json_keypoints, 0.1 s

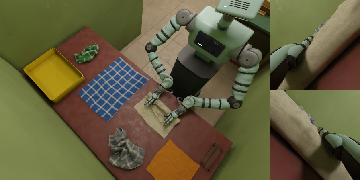R 519 -69 -4, 46 -3 -89, 88 -7 46, 24, tips 43 88 62, 23 120 82, 3 129 85. L 534 120 -4, 47 -4 -88, -88 7 -47, 25, tips 48 -86 63, 22 -119 84, 3 -129 85. Base. Camera 927 111 1178, -30 -27 -91, -68 73 1
{"right": {"points": [463.9, -64.9, 102.8, 499.4, -67.1, -13.9, 538.6, -70.2, 6.5], "thumb": [43.4, 87.9, 61.9], "index": [22.7, 120.4, 81.7], "middle": [3.3, 129.3, 85.3]}, "left": {"points": [477.7, 124.8, 102.1, 513.9, 121.7, -14.4, 553.2, 118.8, 6.4], "thumb": [48.3, -86.5, 62.5], "index": [22.1, -118.7, 83.9], "middle": [3.2, -128.6, 85.3]}, "base": [0.0, 0.0, 0.000]}

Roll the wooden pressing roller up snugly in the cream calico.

{"right": {"points": [453.7, -64.1, 100.1, 489.9, -67.1, -16.3, 528.3, -70.0, 3.8], "thumb": [41.1, 88.8, 61.9], "index": [22.8, 120.3, 81.8], "middle": [3.4, 128.6, 85.9]}, "left": {"points": [468.4, 125.5, 100.1, 505.4, 122.6, -16.1, 543.6, 119.7, 4.2], "thumb": [43.5, -88.2, 62.5], "index": [22.5, -121.1, 80.6]}, "base": [0.1, 0.0, 0.000]}
